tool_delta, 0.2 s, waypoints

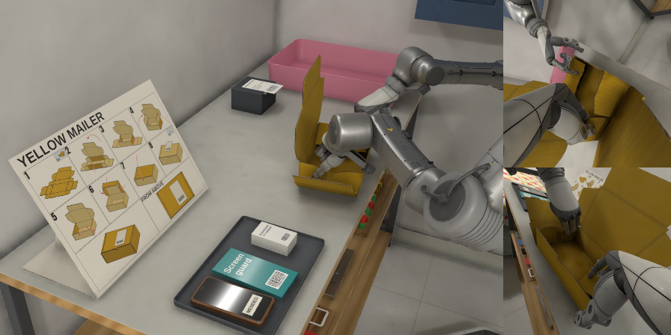R 333 672 1263, 1 99 -11, -99 0 -13, 47, tips 12 9 134, 16 97 135, 7 47 80, -11 44 71. L 180 681 1109, -45 86 22, -43 1 -90, 0, tips 17 -42 134, 18 -54 135, 7 -49 68, -11 -47 60. Base. Camera 1512, 1 52 86, 100 -2 0

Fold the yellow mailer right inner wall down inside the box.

R493498499505497480499t500500500i500498500m500500500r500499499 L500500503500501500500t499471487i507533481m500501501r500500500 B500500500
